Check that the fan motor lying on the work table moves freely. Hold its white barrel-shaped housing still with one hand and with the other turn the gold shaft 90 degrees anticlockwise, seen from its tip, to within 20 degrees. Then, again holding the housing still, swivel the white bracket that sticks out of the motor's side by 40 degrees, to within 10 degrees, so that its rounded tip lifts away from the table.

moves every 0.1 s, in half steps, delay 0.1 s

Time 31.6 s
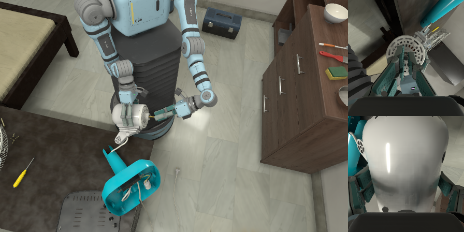C561 R472720365513588455524542588105e445711430 L501711362415551488475439424007e535671427

hold
hold
hold
L502496504
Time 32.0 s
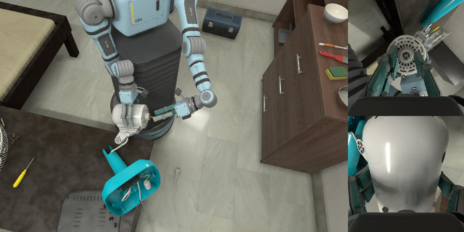C561 R472720365512588455523542588105e446711430 L501711362414550488475440424036e536670426

L516488505
L533478507
L544472507
L545472510
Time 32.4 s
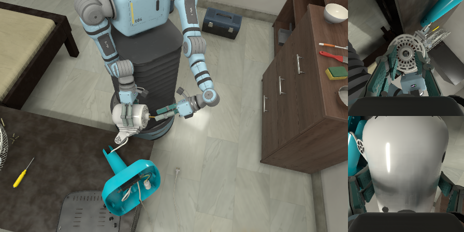C561 R472720365512588455523542588105e446711430 L504709362415551488474440425036e537670427

L527482509
hold
hold
L499498502
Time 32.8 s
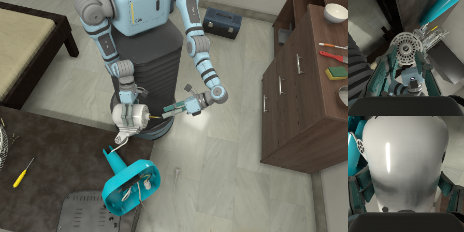C561 R472720365512588455523542588105e446711430 L510705363415551488474439425036e540669427

hold
hold
L520488502498498499500
L538474501494498499540
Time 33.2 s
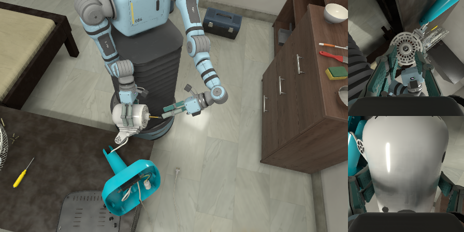C561 R472720365512588455523542588105e446711430 L510705363414551489474440425036e541669427

L554464490486496496540
L561458478475494495540
L563456472469492494540
L559456470469490494526
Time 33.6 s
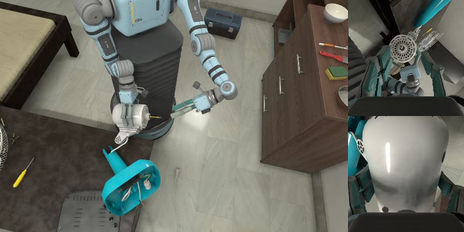C561 R472720365512588455523542588105e446711430 L521698361416551481475433430070e546666428

L555456472470490492500
L555456472468490491500
L556454475468490491500
L557450477468490491500
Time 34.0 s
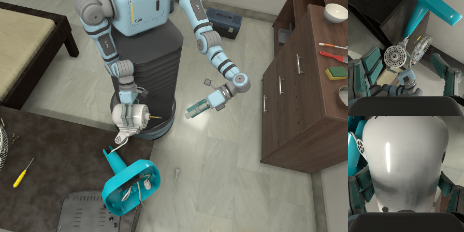C561 R472720365512588455523542588105e446711430 L533689354421550464474420445096e552664429

L556450479471490490500
L555448481469490489500
L555446485469490489500
L554444487469492489500
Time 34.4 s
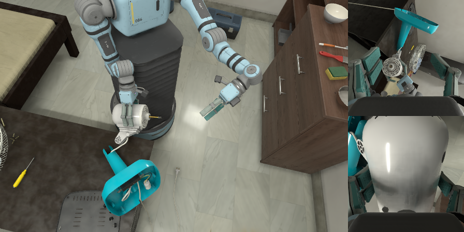C561 R472720365512588455523542588105e446711430 L545679349428546448471412462096e557661431

L550448490474492489500
L546452492475492490500
L535460495479494492500
L527470497485496494500
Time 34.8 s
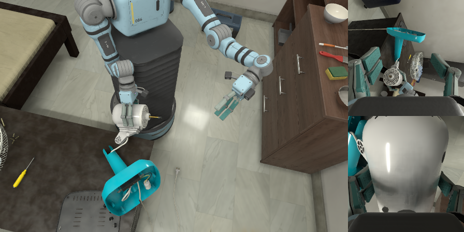C561 R472720365512588455523542588105e446711430 L556668346435540436465409479096e562659433

L514484499492496498500
hold
hold
hold
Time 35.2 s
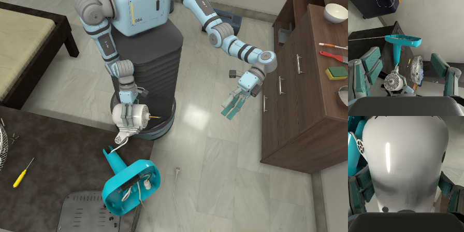C561 R472720365512588455523542588105e446711430 L560664346437537431463408484096e563658433

hold
L501494503
R500492504e499488506 L501488503e500486500
Re491482516 L500480504e500480500
Re487476518 L498474503e500476500
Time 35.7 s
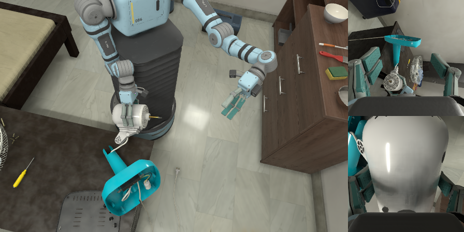C561 R472720365512588455523542588105e446710431 L560663345437537431464408484096e563657433

Re486476517 L498474503e500474500
R500492504e496486507 L501476503e501480498
Re488468514 L501470503e499472502
Re481458521 L500462504e499462502
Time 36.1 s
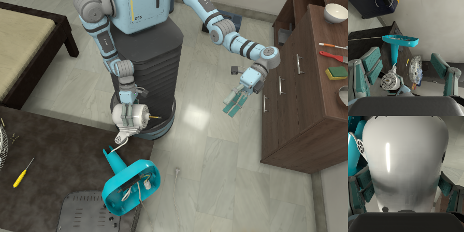C561 R472720365512588455523542588105e444708433 L560658345437537432463408484096e563653433

Re472448528 L498460503e499454502
Re489478512 Le500476500
Re480458519 L500478504e498472503
Re485464514 Le498476503
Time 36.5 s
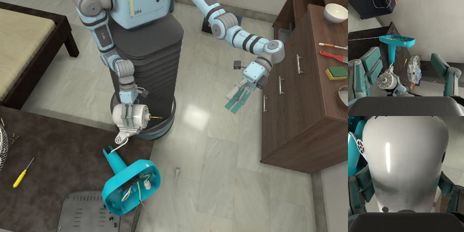C561 R472721365512588455523542588105e441701436 L560651345437537432463408484096e563646433

Re489472512 L500496504e498488503
Re490470510 Le497492505
Re490470510 Le497492505
Re489470512 Le497492505
Re489470512 Le497492505
Re489470512 Le497492505
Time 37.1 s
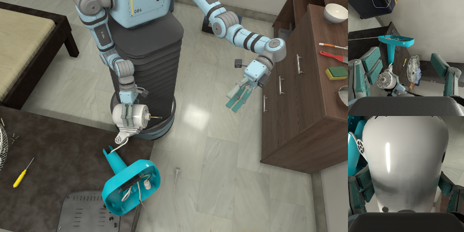C561 R472720365512588455523542588105e441700437 L560649345437537432463408484096e563644433

Re489470512 Le497492505
Re489470512 Le497492505
Re489470512 Le497492505
Re489470512 Le497492505
Re489470512 Le497492505
Re489470512 Le497492505
Re489470512 Le497492505
Re489470512 Le497492505
Re489470512 Le497492505
Re489470512 Le497492505
L500498504500500500500
hold
R500492504 L501496503
L501492503
Re496486507 L499484502
Re492476509 L498478503e500480500
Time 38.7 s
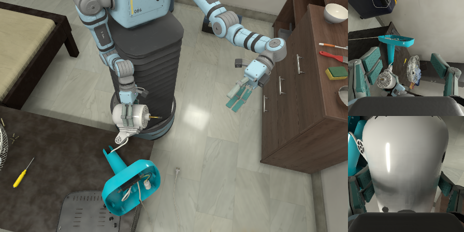C561 R472721365512588455523542588105e441700437 L560649345437537432463408484096e564643433

Re490470510 L500480504e499478502
Re490470510 Le498486503
Re490470510 Le498492503
Re490470510 Le497496505
